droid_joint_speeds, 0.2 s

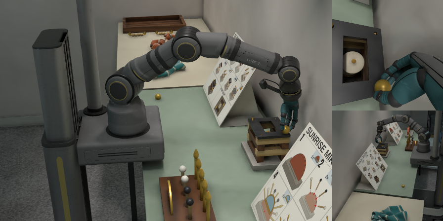R joints 24 48 16 64 3 60 -60, 571 -103 139, -25 -24 -94, 67 65 -35, 21, tips 13 22 104, 18 55 105, 3 56 105. Torso joints 556. Base. Camera 100 -1430 836, 6 91 -42, 100 -8 -3

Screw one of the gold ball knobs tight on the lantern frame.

[-0.42, -0.27, -0.61, 0.38, 0.03, -0.49, 1.93, 0.92, 0.000, 0.000, 0.000, 0.000, 0.000, 0.000, 0.000, 0.000, 0.000, 0.000, 0.000, 0.000, 0.00]
